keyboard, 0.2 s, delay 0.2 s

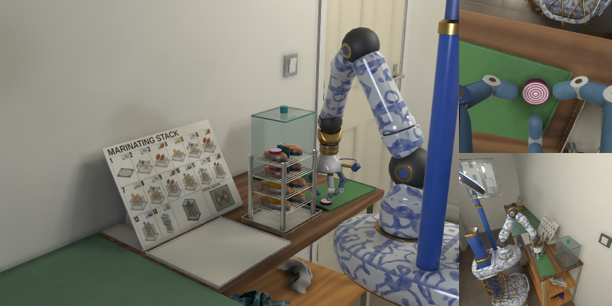R 306 672 1628, 1 100 -1, -87 0 -49, 45, tips 0 -31 133, 26 15 133, -26 15 133. Base. Camera 704, 0 30 95, 100 1 0

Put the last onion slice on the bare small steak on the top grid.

> a2 f13 x1
